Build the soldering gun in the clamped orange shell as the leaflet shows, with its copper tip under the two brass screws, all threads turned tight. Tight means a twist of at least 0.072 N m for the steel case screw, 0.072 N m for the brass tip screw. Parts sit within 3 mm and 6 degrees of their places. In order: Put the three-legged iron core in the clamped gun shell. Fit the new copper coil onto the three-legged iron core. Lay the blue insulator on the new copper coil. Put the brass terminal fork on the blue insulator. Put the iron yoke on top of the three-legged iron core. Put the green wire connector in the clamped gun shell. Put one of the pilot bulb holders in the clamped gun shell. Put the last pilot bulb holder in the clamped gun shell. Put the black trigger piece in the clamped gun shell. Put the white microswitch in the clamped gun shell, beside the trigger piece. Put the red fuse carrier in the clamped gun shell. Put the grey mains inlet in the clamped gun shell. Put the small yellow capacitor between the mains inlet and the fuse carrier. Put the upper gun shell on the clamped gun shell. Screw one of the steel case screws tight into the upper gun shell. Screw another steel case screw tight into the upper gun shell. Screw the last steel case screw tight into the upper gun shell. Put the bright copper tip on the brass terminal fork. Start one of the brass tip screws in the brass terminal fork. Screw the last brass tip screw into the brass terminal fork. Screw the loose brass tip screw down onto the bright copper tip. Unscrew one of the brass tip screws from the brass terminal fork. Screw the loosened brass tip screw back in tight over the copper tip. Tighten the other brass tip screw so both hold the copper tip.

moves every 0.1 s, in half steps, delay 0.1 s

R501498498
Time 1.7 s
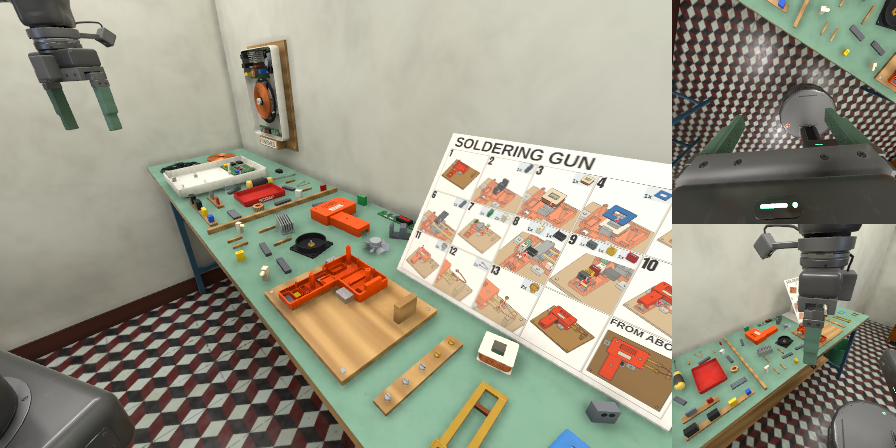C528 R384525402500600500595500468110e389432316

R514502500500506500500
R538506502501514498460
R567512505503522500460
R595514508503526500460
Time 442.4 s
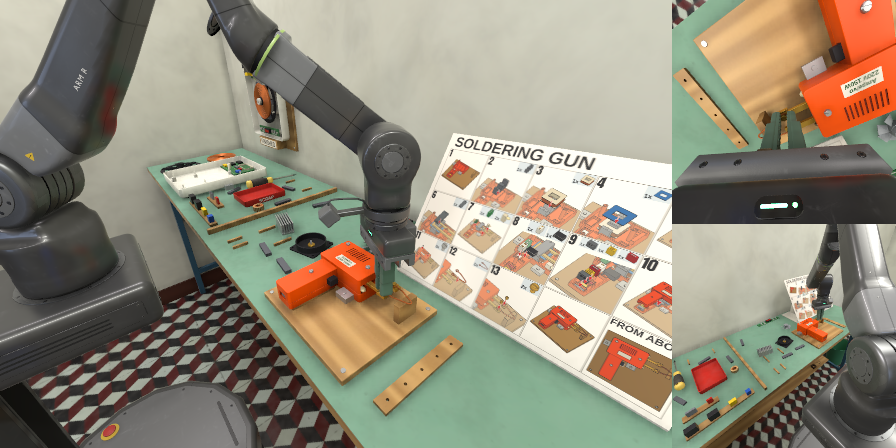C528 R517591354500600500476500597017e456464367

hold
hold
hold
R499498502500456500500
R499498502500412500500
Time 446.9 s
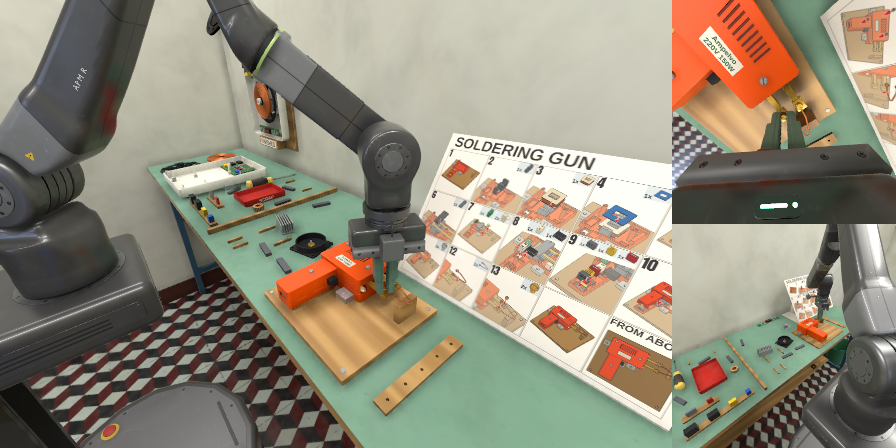C528 R518590353500600500600500491008e456464367

R499498502500610500500
R497498500500610500500
R497498500500612500500
R497498500500612500500
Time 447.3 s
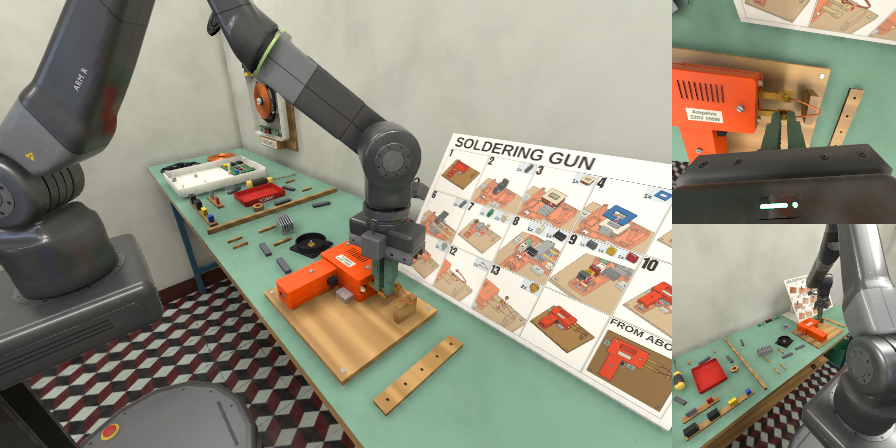C528 R518590354500600500561500421008e456464367

R497498500500610500500
R498498499500610500500
R498498499500612500500
R498498499500612500500
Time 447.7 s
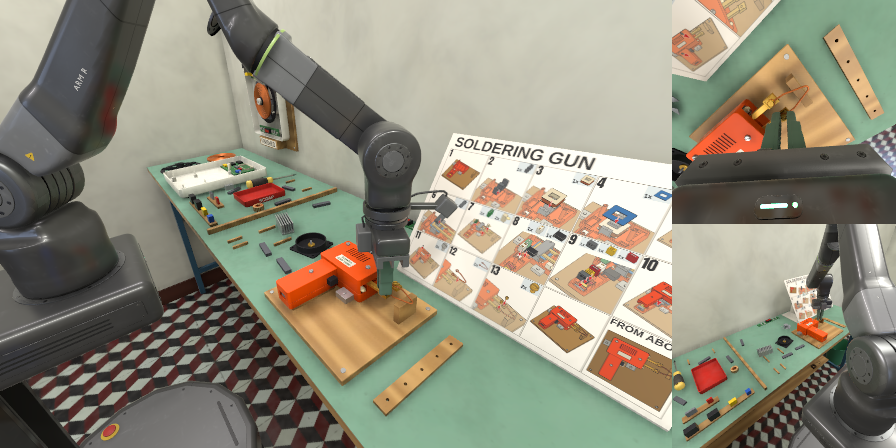C528 R518590354500600500485500401008e456464367

R497498500498610499500
R498498499498610499500
R498498499500610500500
R498498499500612500500
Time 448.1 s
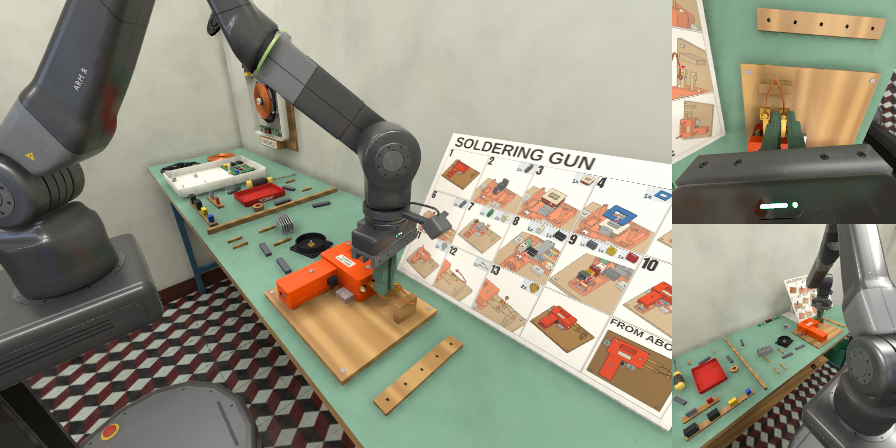C528 R518591354500600500418500443008e456464367

R498498499500612500500
R497498500498610499500
R497498500498610499500
R497498500500612500500
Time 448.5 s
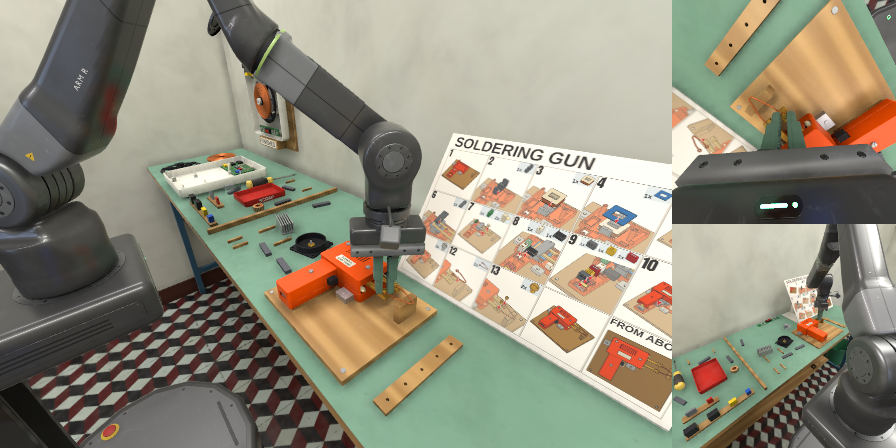C528 R518591354500600500402500521008e456464367

R498498499500612500500
R498498499500610500500
R497498500500610500500
R497498500500604500510
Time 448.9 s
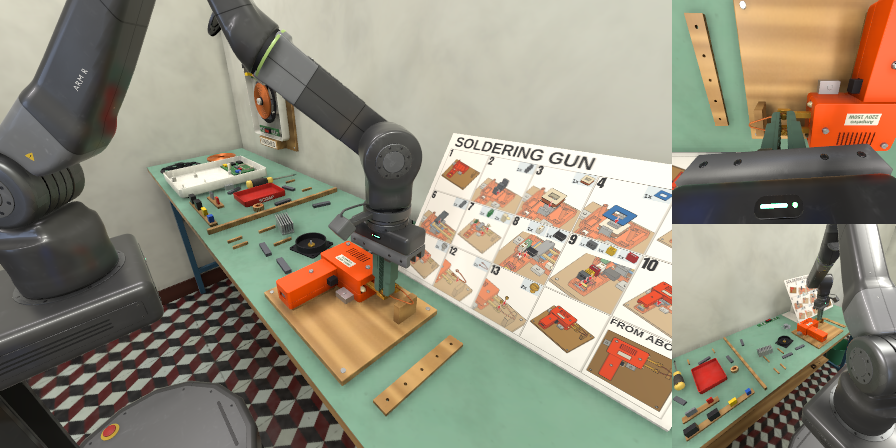C528 R518591353500600500448500586008e456464367

R499498502500566500506
R499498502500526500500
hold
hold
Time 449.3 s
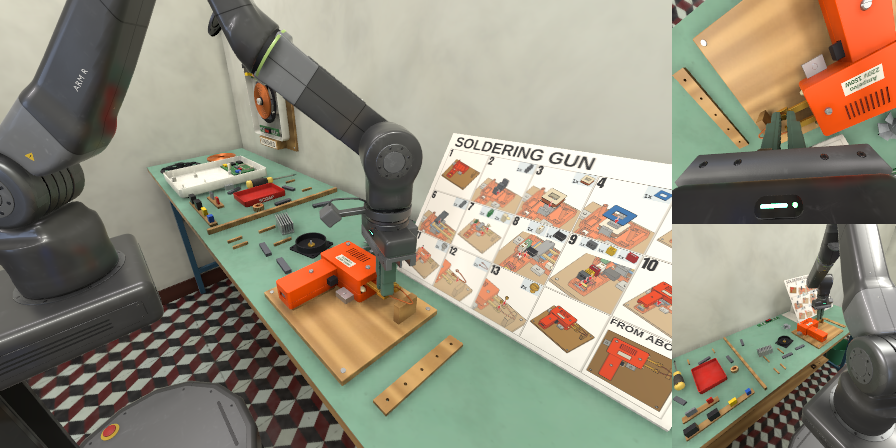C528 R518591353500600500476499597014e456464367

hold
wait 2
R497498500500456500500
R497498500500414500500
R497498500500396500500
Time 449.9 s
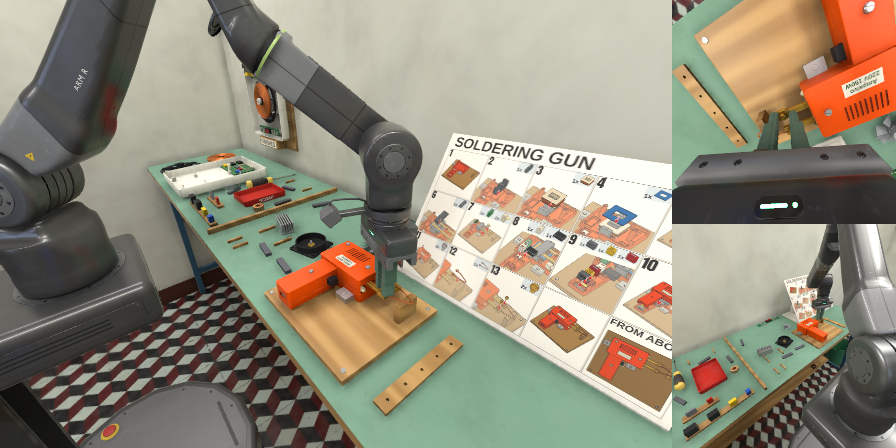C528 R518591354499600500456499590014e456464367

R497498500501394498500
R497498500501392498500
R497498500500394500500
R497498500500394500500
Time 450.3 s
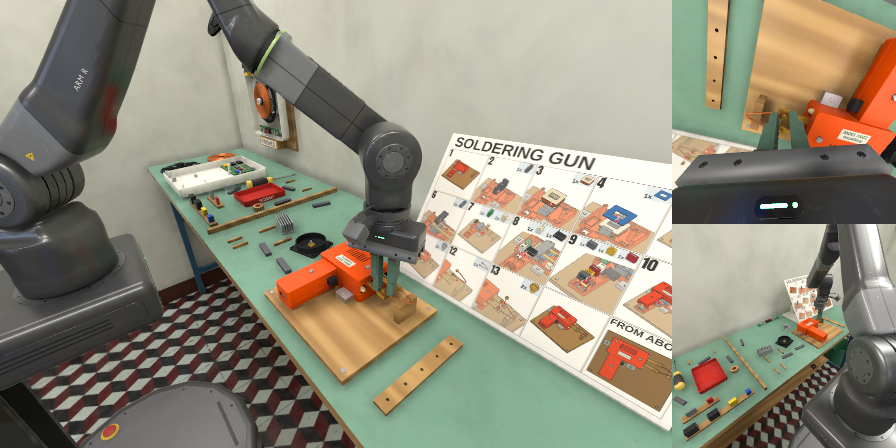C528 R518591354500600500406500533014e456464367

R497498500500394500500
R498498499500394500500
R497498500500394500500
R497498500500394500500
